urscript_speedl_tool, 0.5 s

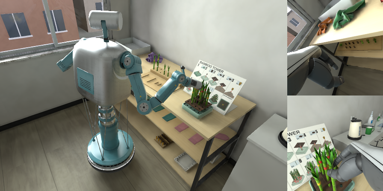R 382 656 1054, 28 71 64, 92 0 -40, 1, tips 16 35 124, 16 56 125, 6 45 64. L -481 821 1728, 0 100 0, -6 0 -100, 12, tips 15 -27 124, 15 -67 125, 6 -43 74. Base. Camera 879, 1 57 82, 100 -2 0

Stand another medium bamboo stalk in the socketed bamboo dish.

speedl(in_tool([-0.005, 0.000, 0.011, 0.00, 0.00, 0.00]), a=5) # right
rq_move(255) # right
set_thumb([0.000, 0.000, 0.000]) # right
set_index([0.000, 0.000, 0.000]) # right
set_middle([0.000, 0.000, 0.000]) # right
speedl(in_tool([0.000, 0.000, 0.000, 0.00, 0.00, 0.00]), a=5) # left
rq_move(221) # left
set_thumb([0.000, 0.000, 0.000]) # left
set_index([0.000, 0.000, 0.000]) # left
set_middle([0.000, 0.000, 0.000]) # left
set_base([0.000, 0.000, 0.000])
